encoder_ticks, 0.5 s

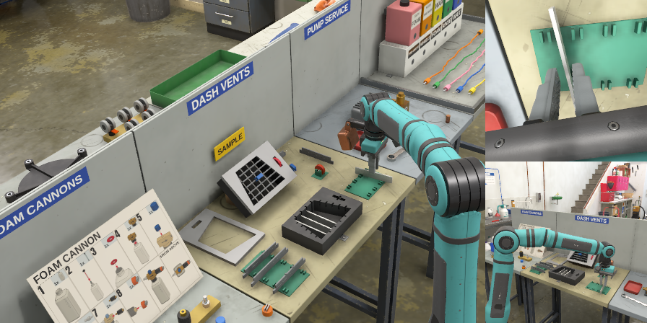R joints 29 6 100 0 74 -50, 627 -314 47, 0 0 -100, -36 93 0, 15. Camera -452 914 1234, 68 -46 -58, -60 -79 -8
2378,2113,3184,2047,2894,1478,15

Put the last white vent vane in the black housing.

2378,2117,3201,2047,2873,1477,15
